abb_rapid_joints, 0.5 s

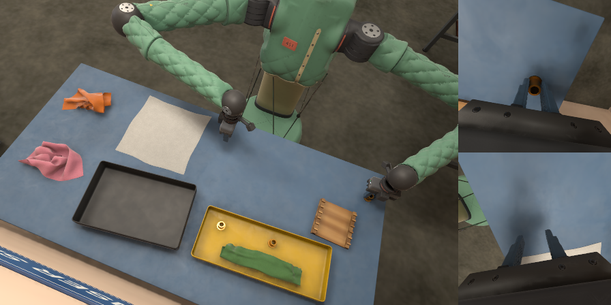R joints 100 48 -98 125 -85 85 -15, 620 -145 92, 0 0 -100, 100 1 0, 44. L joints 87 80 -92 119 87 -86 40, 622 484 20, 0 0 -100, -1 100 0, 23. Torso joints 544. Base. Camera 1199 -26 1089, -45 -8 -89, -35 93 9
T_ROB_R: MoveAbsJ [100.5,48.2,-98.2,124.6,-85.0,85.2,-14.7], vmax, fine, tool0;
T_ROB_R: g_MoveTo 43.5;
T_ROB_L: MoveAbsJ [87.3,79.7,-91.6,118.7,87.1,-86.0,39.6], vmax, fine, tool0;
T_ROB_L: g_MoveTo 22.7;
Set_torso [543.8];
Set_base [0.0,0.0,0.0];

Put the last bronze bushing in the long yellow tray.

T_ROB_R: MoveAbsJ [100.3,48.2,-98.3,124.7,-85.2,85.1,-14.7], vmax, fine, tool0;
T_ROB_L: MoveAbsJ [88.7,79.8,-90.5,118.8,88.6,-88.0,39.6], vmax, fine, tool0;
T_ROB_L: g_MoveTo 16.6;
Set_torso [545.8];
